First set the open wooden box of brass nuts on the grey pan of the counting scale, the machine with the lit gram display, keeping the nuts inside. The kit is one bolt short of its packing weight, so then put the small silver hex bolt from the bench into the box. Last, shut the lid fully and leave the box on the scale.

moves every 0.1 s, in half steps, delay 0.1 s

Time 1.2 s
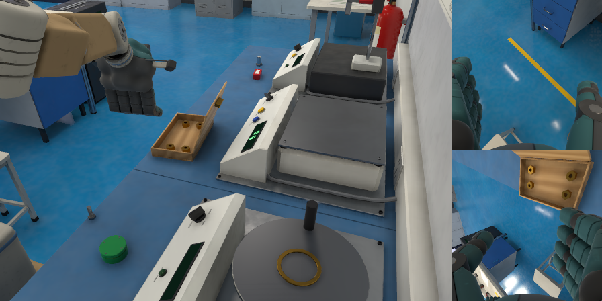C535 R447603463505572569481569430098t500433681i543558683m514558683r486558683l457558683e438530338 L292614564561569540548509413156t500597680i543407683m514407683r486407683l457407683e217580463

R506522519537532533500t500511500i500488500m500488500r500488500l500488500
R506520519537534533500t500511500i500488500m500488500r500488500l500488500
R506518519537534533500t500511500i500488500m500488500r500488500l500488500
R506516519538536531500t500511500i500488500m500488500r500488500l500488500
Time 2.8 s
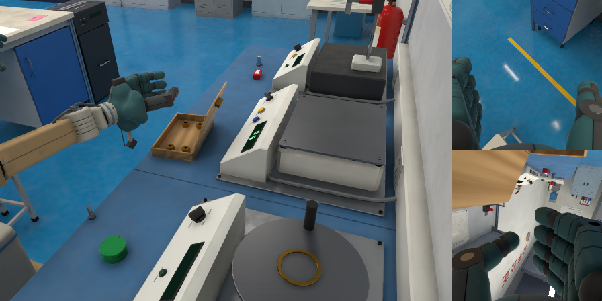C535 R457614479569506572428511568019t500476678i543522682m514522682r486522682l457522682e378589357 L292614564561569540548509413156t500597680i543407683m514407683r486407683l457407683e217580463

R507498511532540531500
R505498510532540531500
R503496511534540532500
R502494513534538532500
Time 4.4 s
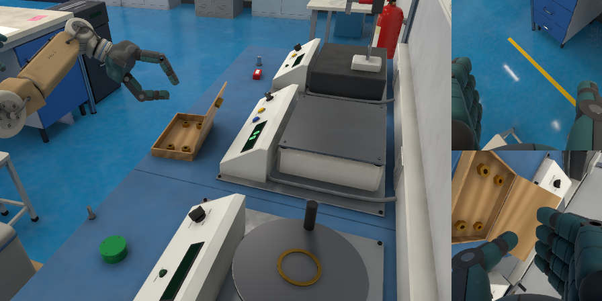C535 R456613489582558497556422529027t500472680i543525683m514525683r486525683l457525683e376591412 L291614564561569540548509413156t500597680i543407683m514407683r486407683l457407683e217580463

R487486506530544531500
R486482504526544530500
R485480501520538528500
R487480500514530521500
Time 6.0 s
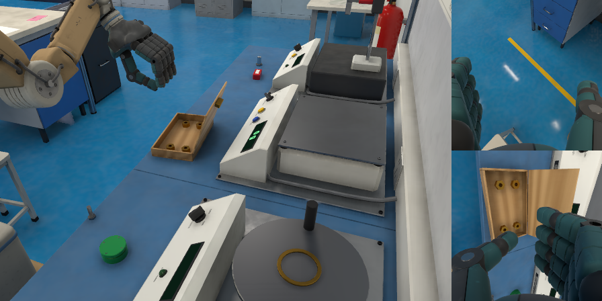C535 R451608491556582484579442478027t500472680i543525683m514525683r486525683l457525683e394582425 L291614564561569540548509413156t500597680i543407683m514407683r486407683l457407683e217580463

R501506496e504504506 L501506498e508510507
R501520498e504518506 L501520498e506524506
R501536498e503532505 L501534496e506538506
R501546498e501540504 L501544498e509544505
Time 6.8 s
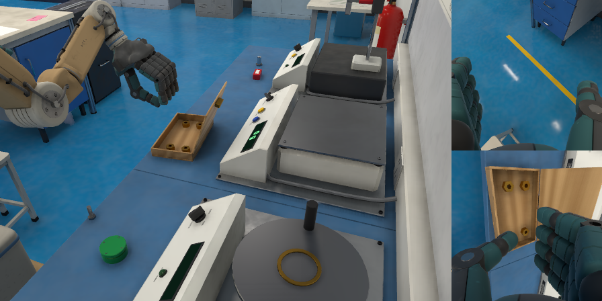C535 R451623491556582484579442478027t500472680i543525683m514525683r486525683l457525683e394593424 L292629564561568540548509413156t500597680i543407683m514407683r486407683l457407683e218592463

R501538498e504536506 L501538498e506540506
R501536498e504536506 L501534498e506540506
R501534498e504536506 L501532498e506540508
R501532496e504536506 L501530496e504540508
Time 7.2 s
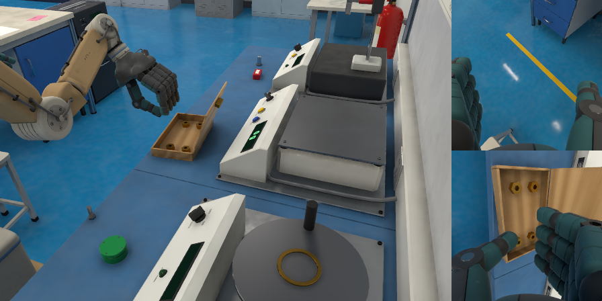C535 R451632491556582484579442478027t500472680i543525683m514525683r486525683l457525683e394602425 L291637564561569540548509413156t500597680i543407683m514407683r486407683l457407683e217601463

R501522496e508534509 L501522496e501536509
hold
hold
hold
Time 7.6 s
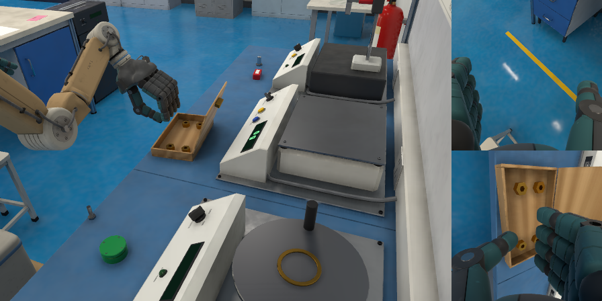C535 R451636491556582484579442478027t500472680i543525683m514525683r486525683l457525683e395610425 L291642564561569540548509413156t500597680i543407683m514407683r486407683l457407683e216607463

hold
L501498498
R499502497t500503500i500497500m500497500r500497500l500497500
R496514499t500505500i500495500m500495500r500495500l500495500
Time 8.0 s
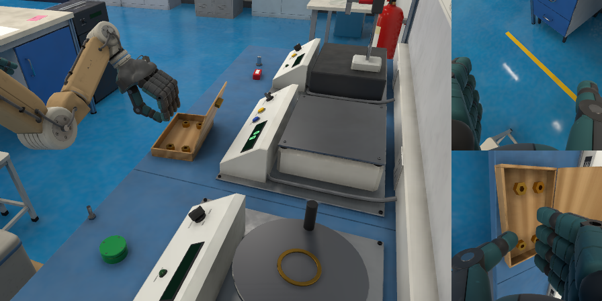C535 R451636491556582484579442478027t500472680i543525683m514525683r486525683l457525683e395609425 L291641564561569540548509413156t500597680i543407683m514407683r486407683l457407683e217607463

R494530498502498501500i500495500m500495500r500495500l500495500
R492544498t500501500i500499500m500499500r500499500l500499500
R494552498t500506498i500498499m500498499r500498499l500498499
R497548497t500502500i500498500m500498500r500498500l500498500
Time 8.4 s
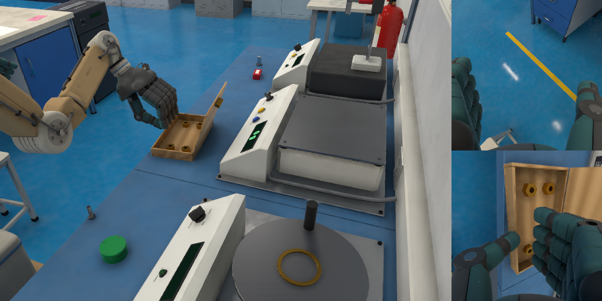C535 R449644491555582485579443479019t500476680i543521683m514521683r486521683l457521683e392611423 L291641564561569540548509413156t500597680i543407683m514407683r486407683l457407683e217607463

R501538496t500505499i500498500m500498500r500498500l500498500
R501526498t500509497i500496499m500496499r500496499l500496499
R499516497t500500501i500499500m500499500r500499500l500499500
hold
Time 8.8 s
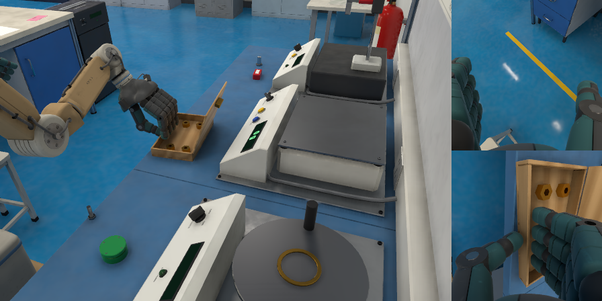C535 R449652491556582485579442479010t500482679i543518683m514518683r486518683l457518683e390612422 L291641564561569540548509413156t500597680i543407683m514407683r486407683l457407683e217607463

R501502496t500494503i500501501m500501501r500501501l500501501
Rt500493503
R501504496499500502500
R501504496t500492503
Rt500495502i500497500m500497500r500497500l500497500
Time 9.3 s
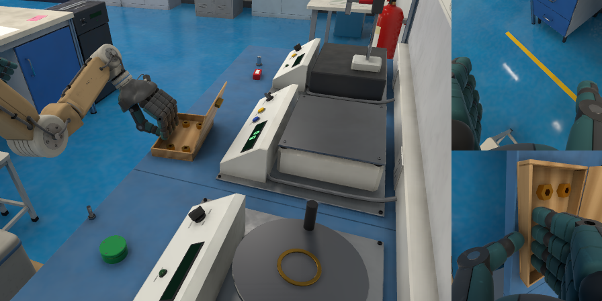C535 R449652491556582485579443479011t500482679i543519684m514519684r486519684l457519684e390612422 L291641564561569540548509413156t500597680i543407683m514407683r486407683l457407683e217607463

Rt500496502i500495500m500495500r500495500l500495500
Rt500497501i500495500m500495500r500495500l500495500
Ri500495500m500495500r500495500l500495500
Ri500494500m500494500r500494500l500494500
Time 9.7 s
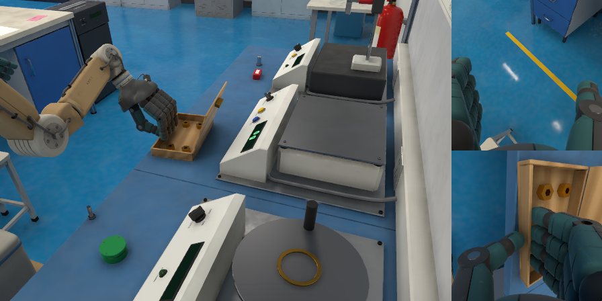C535 R449652491555582485579443479007t500483679i543515684m514515684r486515684l457515684e390612422 L291642564561569540548509413156t500597680i543407683m514407683r486407683l457407683e217607463

Rt500502500i500498499m500498499r500498499l500498499
Rt500512495i500495497m500495497r500495497l500495497
Rt500522490i500491495m500491495r500491495l500491495
Rt500523489i500489495m500489495r500489495l500489495
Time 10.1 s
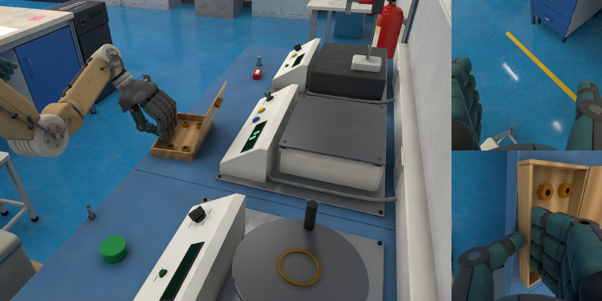C535 R449652491555582485579443479002t500484678i543513683m514513683r486513683l457513683e390612422 L291642564561569540548509413156t500597680i543407683m514407683r486407683l457407683e217607463

R501496496499500496500
R501488496498500493500
R501472496499500491500
R503456497499500489500
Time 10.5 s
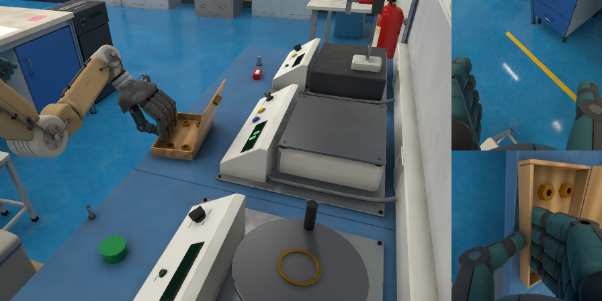C535 R449651491557581485578441479001t500486678i543512683m514512683r486512683l457512683e389612422 L292642564561569540548509413156t500597680i543407683m514407683r486407683l457407683e217607463

R503448497499500491500
R503452497498500493500
R503464497
R503478497
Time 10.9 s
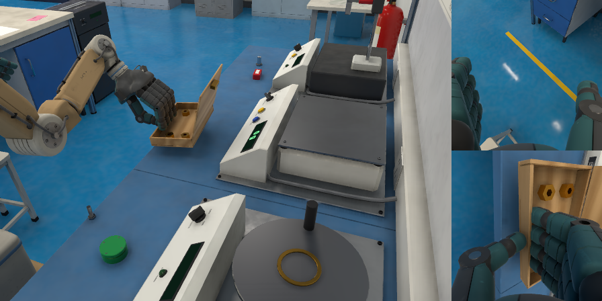C535 R450642491561578484575437480001t500486678i543512683m514512683r486512683l457512683e388612423 L291641564561569540548509413156t500597680i543407683m514407683r486407683l457407683e217607463

R503488499499500497500
R501494498
hold
R499496497499500497500
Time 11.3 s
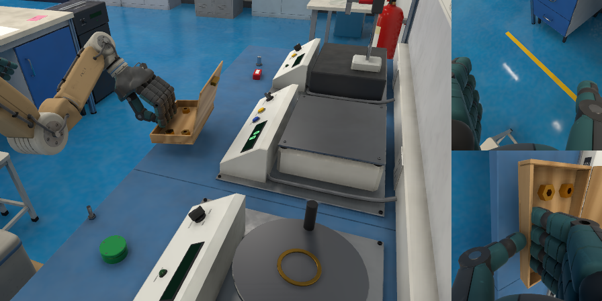C535 R450640491561577484575437480001t500486678i543512683m514512683r486512683l457512683e389612424 L291642564561569540548509413156t500597680i543407683m514407683r486407683l457407683e217607463

hold
hold
R513486494501502498500
R528476490
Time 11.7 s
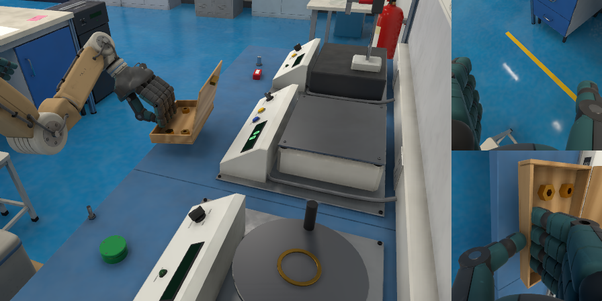C535 R450640491562577483574436480001t500486678i543512683m514512683r486512683l457512683e388612424 L291641564561569540548509413156t500597680i543407683m514407683r486407683l457407683e217607463

R547464490501504498500
R562458491501506498500
R575450489500508500500
R585448484498510499500
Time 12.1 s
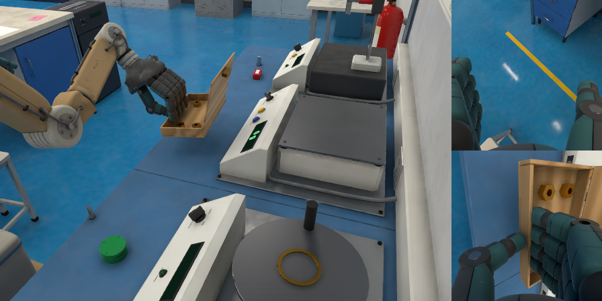C535 R461632489561577482573436477000t500486678i543512683m514512683r486512683l457512683e398608424 L292641564561569540548509413156t500597680i543407683m514407683r486407683l457407683e217607463

R592448482499510497500
R593452480501508498500
R594456476501508498500
R595462474501508498500
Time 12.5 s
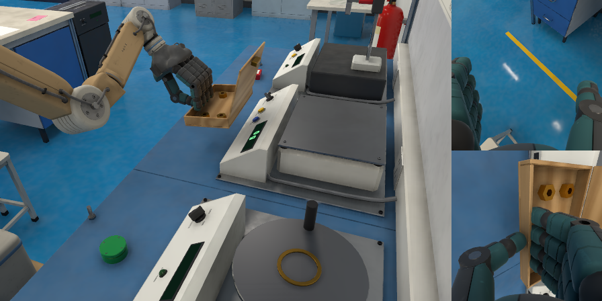C535 R482623485559577477572436472000t500486678i543512683m514512683r486512683l457512683e417598425 L292641564561569540548509413156t500597680i543407683m514407683r486407683l457407683e217607463

R595470472
R596474470501502496500
R595476466
R596478464499496497500
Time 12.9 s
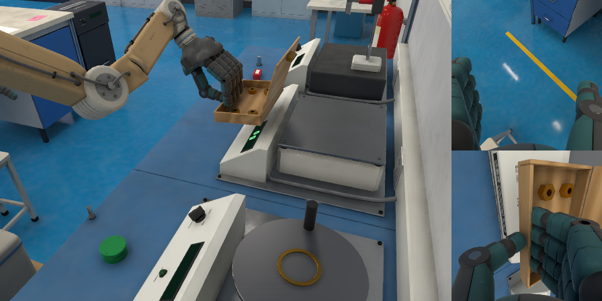C535 R501618480558577475571437469000t500486678i543512683m514512683r486512683l457512683e430586423 L292641564561569540548509413156t500597680i543407683m514407683r486407683l457407683e216607463

R594480463499490497500
R593478465501488496500
R592482463501486496500
R592488463499484496500t500520490i500489495m500489495r500489495l500489495
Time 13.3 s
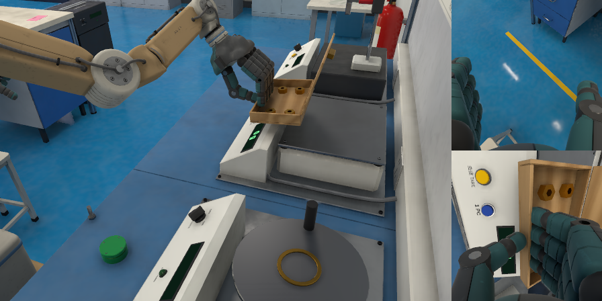C535 R523615472559577477572437473000t500486678i543512683m514512683r486512683l457512683e439577418 L292641564561569540548509413156t500597680i543407683m514407683r486407683l457407683e216607463

R590500464499482496500
R584512469501482498500
R561528474502484501500
R537534483503488505500
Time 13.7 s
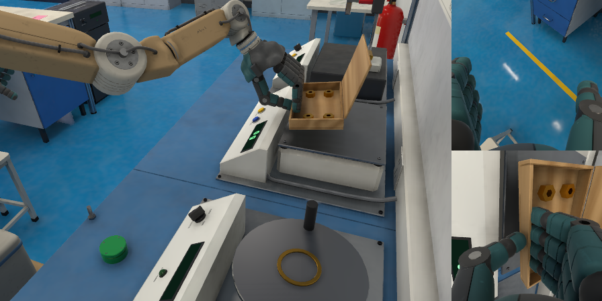C535 R544616465561578484575437481000t500486678i543512683m514512683r486512683l457512683e445568416 L292641564561569540548509413156t500597680i543407683m514407683r486407683l457407683e216607463

R515534492502494507500
R501528498502498507500
R492522499503498505500
R492512499501498503500
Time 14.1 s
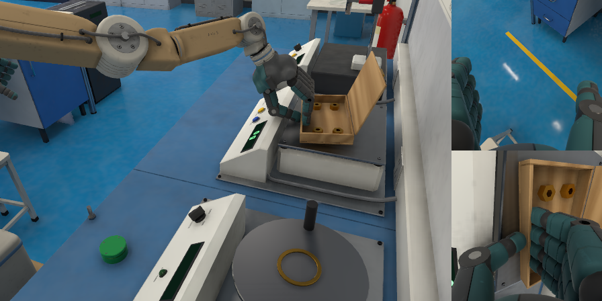C535 R550625463555583488581444483000t500486678i543512683m514512683r486512683l457512683e445561422 L292641564561569540548509413156t500597680i543407683m514407683r486407683l457407683e216607463

hold
R490504499500500500500
L500498500
hold
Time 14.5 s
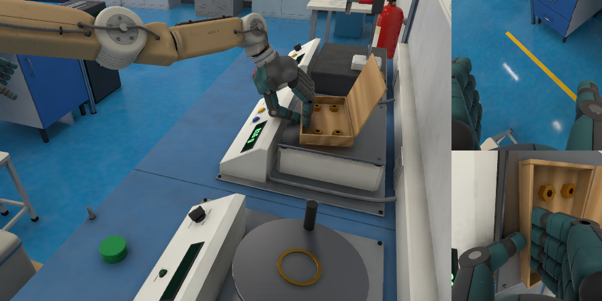C535 R551625463554584489582445483000t500486677i543512683m514512683r486512683l457512683e445558425 L292641564561569540548509413156t500597680i543407683m514407683r486407683l457407683e217607463

Rt500514494i500492497m500492497r500492497l500492497
R490502499500500500500t500505498i500497499m500497499r500497499l500497499
Rt500499500i500501500m500501500r500501500l500501500
R490498499t500499500i500501500m500501500r500501500l500501500
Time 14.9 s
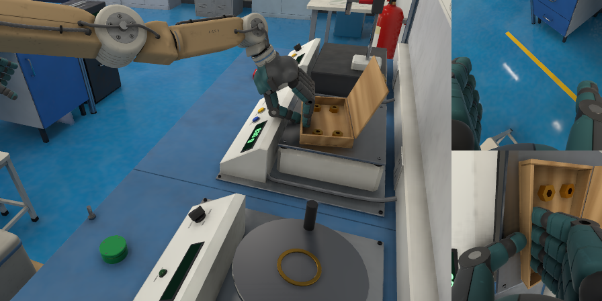C535 R551625463553584489582445483001t500486677i543513683m514513683r486513683l457513683e445557426 L292641564561569540548509413156t500597680i543407683m514407683r486407683l457407683e217607463

R490494499t500498500i500501499m500501499r500501499l500501499
R490490499t500497500i500501499m500501499r500501499l500501499
R490486497t500492501i500507499m500507499r500507499l500507499
Rt500488502i500509500m500509500r500509500l500508500
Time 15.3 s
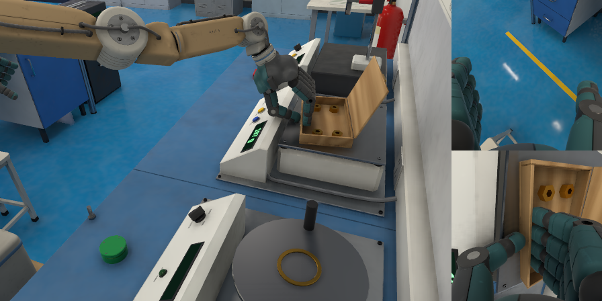C535 R550625463553584489582446483005t500484677i543515683m514515683r486515683l457515683e445558425 L292641564561569540548509413156t500597680i543407683m514407683r486407683l457407683e217607463

Rt500489503r500507501
Rt500494502m500503501
R490496497t500495502i500501500
Rt500495502
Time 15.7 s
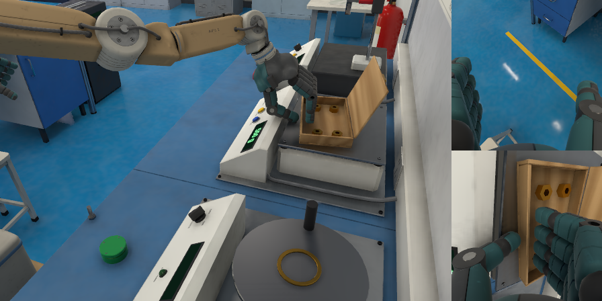C535 R551624463554584489582445483020t500477679i543523683m514523683r486523683l457523683e445559424 L292641564561569540548509413156t500597680i543407683m514407683r486407683l457407683e216607463

R490490497t500494502e497484516 L498490499e508494507
R490478497t500494502e495470515 L498476499e508480507
R493462496t500495502e495454515 L498462499e508466507
R492448493t500499500e498450512 L496452499e506460506
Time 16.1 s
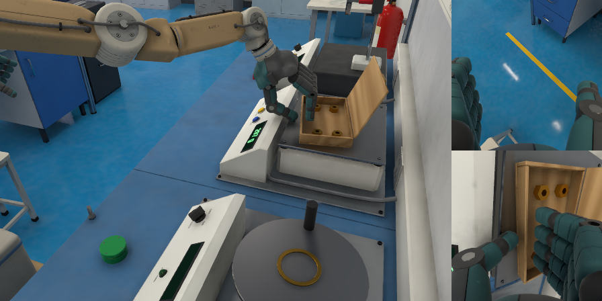C535 R550622463554584489582445483024t500473680i543523683m514523683r486523683l457523683e445556425 L292639564561569540548509413156t500597680i543407683m514407683r486407683l457407683e217605463

R490438492t500501499e498452506 L496444499e503456509
R491446495t500502499e499450510 L497448497e506458508
R493454496e496448518 L499456497e508462507
R490460497t500501500e496450518 L498464499e511464506
